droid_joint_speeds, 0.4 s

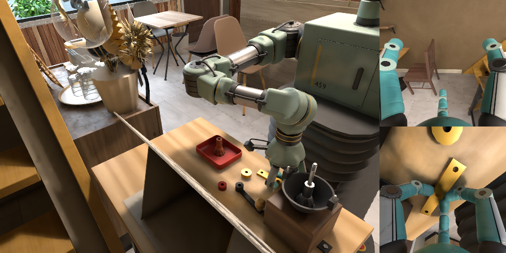R joints 85 8 -91 116 -131 111 61, 349 40 -1, 0 0 -100, -98 -20 0, 16, tips 0 -26 132, 8 8 130, -8 8 131. L joints -17 71 72 135 -141 82 -55, 399 508 381, 99 14 -7, 15 -89 43, 142, tips 0 82 147, 71 -41 147, -71 -41 147. Torso joints 244. Base. Camera 802 324 540, -43 -70 -57, -82 56 -7

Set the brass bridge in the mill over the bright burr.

[0.03, 0.00, 0.03, 0.00, 0.03, 0.02, 0.00, 0.99, 0.000, 0.002, -0.001, 0.004, -0.003, 0.001, -0.006, -0.003, 0.001, 0.00, 0.00, 0.00, 0.00, 0.00, 0.00, 0.00, 0.00, 0.000, 0.000, 0.000, 0.000, 0.000, 0.000, 0.000, 0.000, 0.000, 0.000, 0.000, 0.000, 0.000]
